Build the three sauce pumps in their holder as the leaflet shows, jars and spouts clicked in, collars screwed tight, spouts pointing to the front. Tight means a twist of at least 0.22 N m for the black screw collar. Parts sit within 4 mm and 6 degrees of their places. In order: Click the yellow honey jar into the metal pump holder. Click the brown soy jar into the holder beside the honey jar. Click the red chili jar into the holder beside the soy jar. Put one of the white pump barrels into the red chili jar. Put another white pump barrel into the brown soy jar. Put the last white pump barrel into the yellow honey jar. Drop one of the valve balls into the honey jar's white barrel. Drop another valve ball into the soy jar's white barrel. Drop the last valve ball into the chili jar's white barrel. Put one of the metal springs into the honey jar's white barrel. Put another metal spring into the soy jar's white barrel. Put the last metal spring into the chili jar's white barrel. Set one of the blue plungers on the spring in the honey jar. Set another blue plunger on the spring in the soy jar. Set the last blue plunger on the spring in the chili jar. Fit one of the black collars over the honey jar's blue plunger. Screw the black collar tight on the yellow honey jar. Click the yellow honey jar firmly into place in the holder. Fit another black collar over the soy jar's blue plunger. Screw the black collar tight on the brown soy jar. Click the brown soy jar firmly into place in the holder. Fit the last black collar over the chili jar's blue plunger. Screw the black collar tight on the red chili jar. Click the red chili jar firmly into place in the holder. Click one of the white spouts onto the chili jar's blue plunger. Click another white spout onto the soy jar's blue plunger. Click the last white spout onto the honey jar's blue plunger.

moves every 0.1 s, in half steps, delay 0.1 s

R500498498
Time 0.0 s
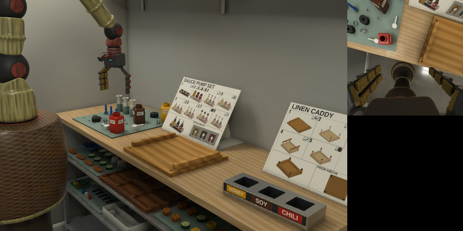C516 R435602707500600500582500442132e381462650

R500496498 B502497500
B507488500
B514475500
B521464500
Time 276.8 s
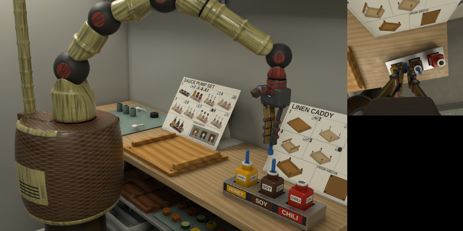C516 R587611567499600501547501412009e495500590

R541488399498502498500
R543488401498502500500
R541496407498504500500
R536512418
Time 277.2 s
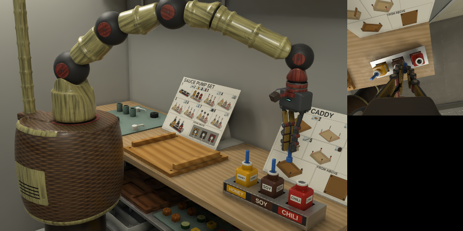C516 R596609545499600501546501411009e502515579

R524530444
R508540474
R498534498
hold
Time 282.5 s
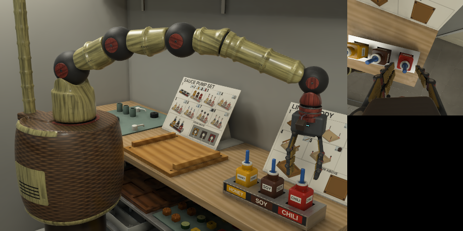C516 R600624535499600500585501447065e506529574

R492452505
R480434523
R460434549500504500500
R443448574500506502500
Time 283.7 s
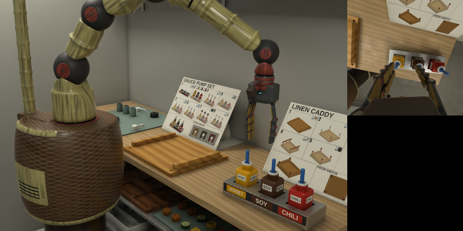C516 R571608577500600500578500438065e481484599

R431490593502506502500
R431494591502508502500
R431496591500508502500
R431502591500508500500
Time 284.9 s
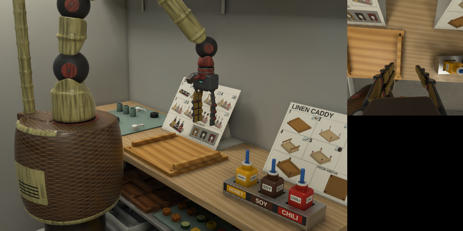C516 R529612636500600499567499426065e455468625

R433512591502506502500
R433510591502508500500
R433512591502508500500
R431512591502506500500
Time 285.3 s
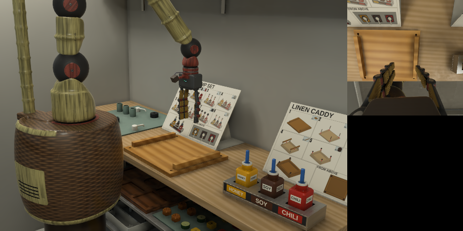C516 R515615655500600499562499422065e449467633

R433512591502506500500
R433512593504508502500
R433512593504508502500
R433512591502508500500
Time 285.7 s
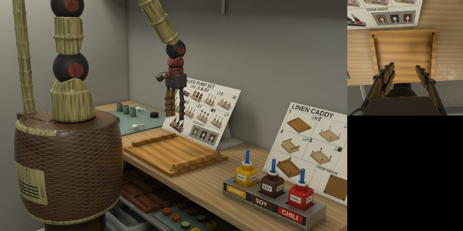C516 R500619675500600499558499419065e445468641

R433512591502506500500
R431514591502506502500
R433512593504508502500
R435512594504508502500
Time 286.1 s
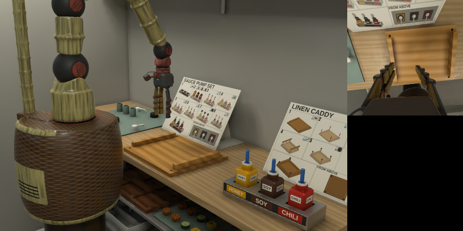C516 R486622694500600499554499416065e441470651

R435512592502506500500
R435514592502506500500
R435512594504508502500
R435512594504508502500
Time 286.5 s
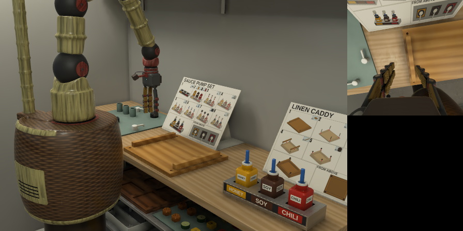C516 R472625714501600499549499413065e436473662

R435512592502508502500
R435514592502506502500
R435512594502506500500
R435512594504508500500
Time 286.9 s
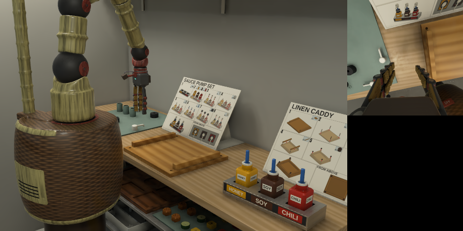C516 R458629734500600499544499410065e431479675

R435512592504508502500
R437512590502508502500
R437512594502508500500
R435512594502506500500
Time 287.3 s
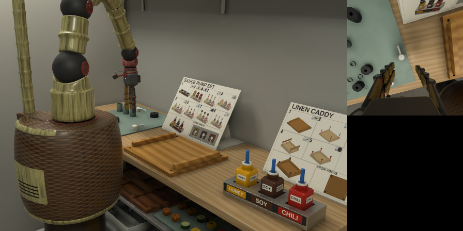C516 R444632753501600499539499408065e425486687

R435512592502506502500
R435510592504508502500
R435512590504508500500
R438516586502506500500
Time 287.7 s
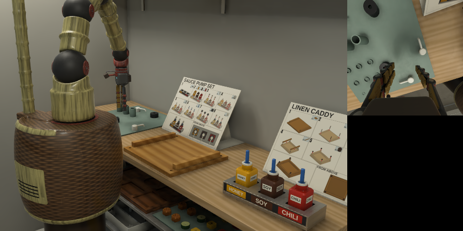C516 R430635773500600499534499406065e418495698

R442526580502506500500
R460536559
R482546527
R498538504
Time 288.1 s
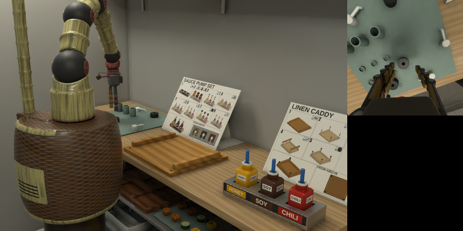C516 R419642788501600499530499405065e413506707

hold
hold
R502496498502502500500
hold
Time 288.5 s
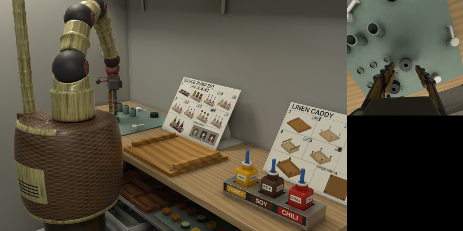C516 R419646788501600500530500405065e414508708

hold
R498512496
R498528494
R498538494
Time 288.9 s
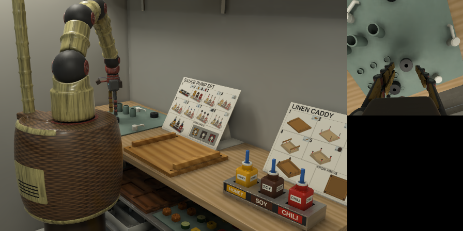C516 R419648788501600500530500404065e414510709

R500534498
R498528496
R500518496
R500506498
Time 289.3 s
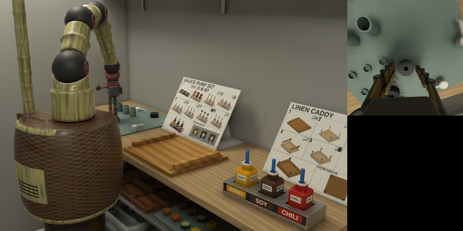C516 R419656788501600500529500404065e414514711

R500500496
hold
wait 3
R502496496
R504496494
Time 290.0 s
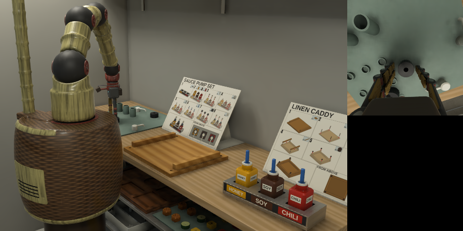C516 R419657788501600500530500404065e414515711

R504496494
hold
hold
hold
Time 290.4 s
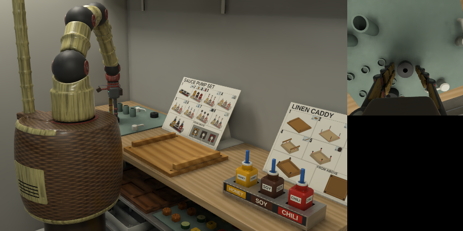C516 R420657788501600500529500404065e414514711

R500496498500500500475
hold
hold
hold
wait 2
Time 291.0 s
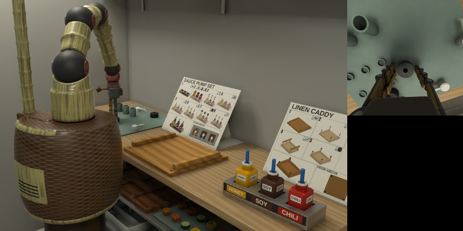C516 R420657788501600500529500404050e414514711

hold
hold
hold
R502496496500500500492
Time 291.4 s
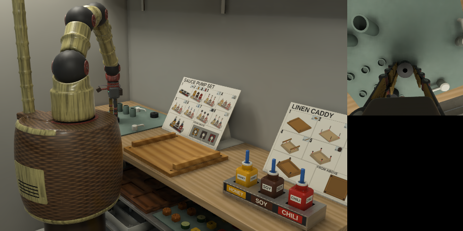C516 R420657788501600500529500404046e414514711

R505484492500498500500
R509460483
R525448460500494502500
R545456429500490502500
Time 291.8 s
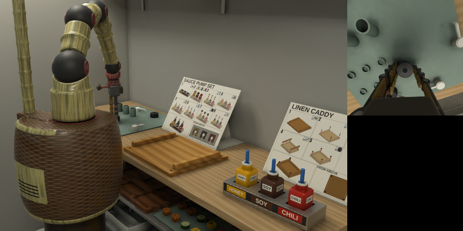C516 R422651784500600500532500405046e415508707

R561472408500488500500
R565476404500488500500
R563478406498486500500
R563478406498486500500
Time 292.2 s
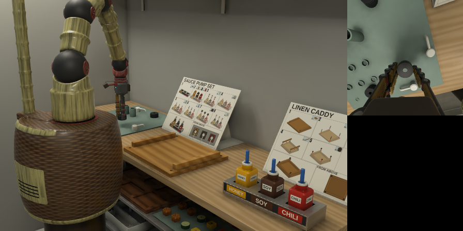C516 R435646765499600501540501409046e423497696

R563478404498486498500
R563478402498486498500
R563478402498486500500
R565476404498488500500
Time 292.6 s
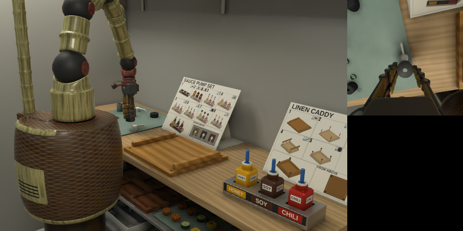C516 R449642745500600501550501413046e430488685

R565478404498488500500
R563478404498486498500
R563478404498486498500
R563478404498486498500
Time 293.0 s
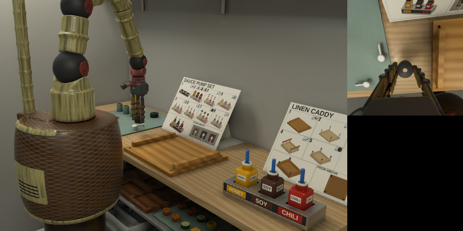C516 R462638725500600501558501418046e436481672

R565478404498486500500
R565478404498486500500
R565478404496488500500
R565478404498488498500
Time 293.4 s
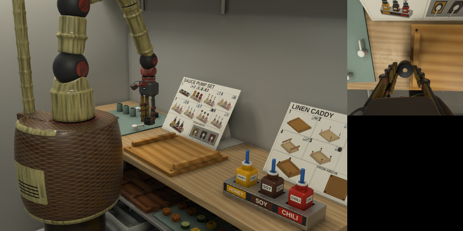C516 R476634705499600501565501424046e442476660

R565476406498486498500
R565476404498486498500
R567478405498486498500
R565478404498486498500
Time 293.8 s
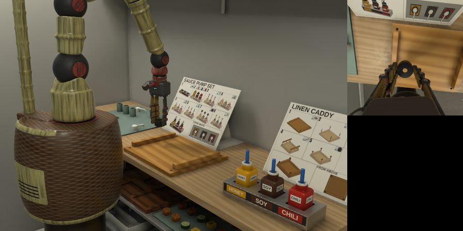C516 R489630685499600501573501432046e446472648

R567478407498488498500
R565478406496488500500
R565478404496486500500
R565478404498486498500
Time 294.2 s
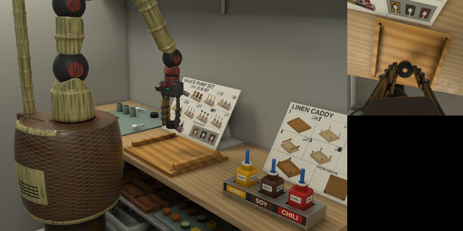C516 R503626665499600501579501439046e451470637

R565478404498486498500
R565476406496488498500
R565476406496488498500
R563478406498486500500
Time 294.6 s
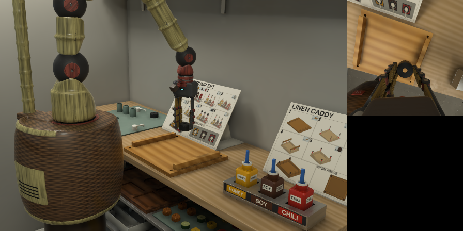C516 R516621645500600501585501447046e455470628

R565478406498486500500
R565478406498486498500
R563478404498486498500
R563476404498488498500
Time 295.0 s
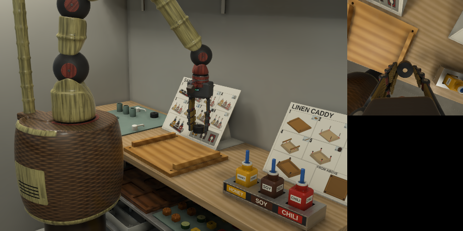C516 R530618625499600501590501456046e460471619

R565476406498488498500
R565476406496486500500
R565478404496486500500
R565478404498486498500
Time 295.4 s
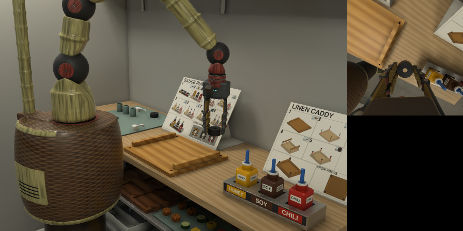C516 R544613606499600501594501465046e467474611

R563478406498486498500
R563476406498488498500
R563478406498488498500
R563480404498486498500
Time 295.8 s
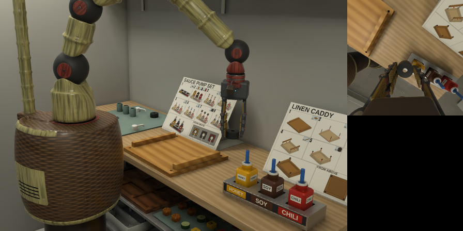C516 R557609586500600501597501474046e474478602

R550496421498488500500
R527524454
R509532483498498498500
R500518498
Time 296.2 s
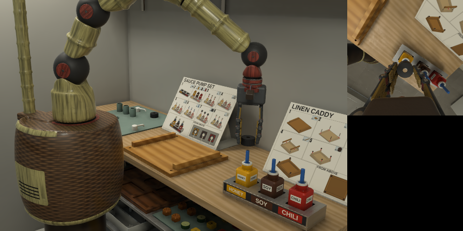C516 R565613574499600500598501480046e481485596

hold
hold
hold
hold
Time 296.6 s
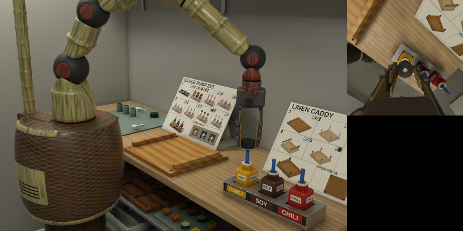C516 R565613574500600500598500480046e481485596

hold
R496496500
R494496502
hold
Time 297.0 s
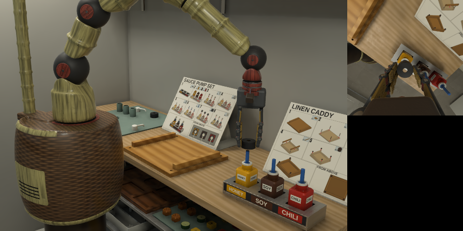C516 R565614574500600500598500480046e481485596

hold
hold
R498516498
R500532498
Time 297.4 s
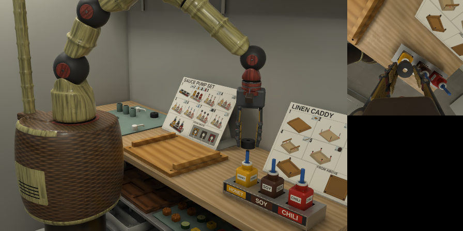C516 R565615575500600500598500480046e481485596

R498538498
R498526500500498500500
R496516500500496500500
R496504500500494498500
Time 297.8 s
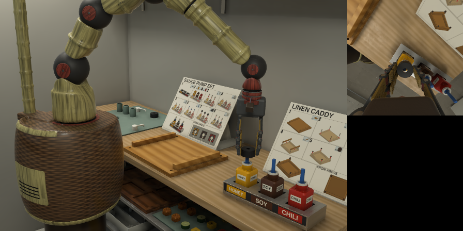C516 R565622574499600500598501481046e484489595

R496498500500492498500
R496498500500492500500
R498500500500492500500
R498500500500492500500
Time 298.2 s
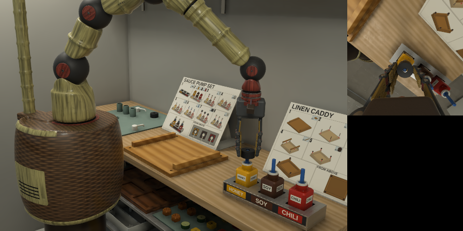C516 R565622574500600500599500487046e484489595

R498500500500494500500
R496500500500494500500
R496498500500492500500
R496498500500492500500
